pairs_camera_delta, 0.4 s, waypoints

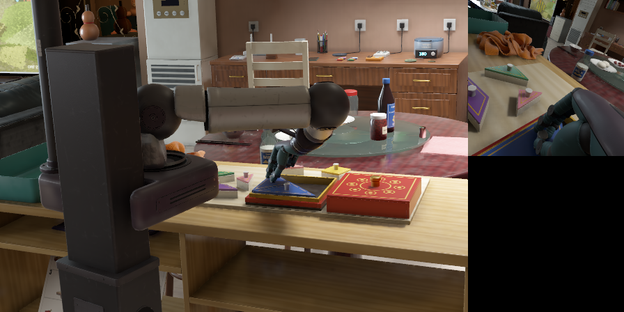R 107 54 2014, -35 87 36, -17 -43 88, 5, tips 15 33 124, 25 53 126, 6 54 125, -10 43 56, -22 42 51. Base. Camera 639, -5 -97 -26

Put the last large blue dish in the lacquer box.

position x=+1 y=-3 z=-1 rotation rx=-0.1 ry=+0.0 rz=-0.1 grip=+2 thumb thumb_x=+0 thumb_y=-2 thumb_z=+0 index index_x=+0 index_y=+2 index_z=+0 middle middle_x=+0 middle_y=+2 middle_z=+0 ring ring_x=+0 ring_y=+0 ring_z=+0 little little_x=+0 little_y=+0 little_z=+1 | base forward=+0 left=+0 turn_left=+0.0
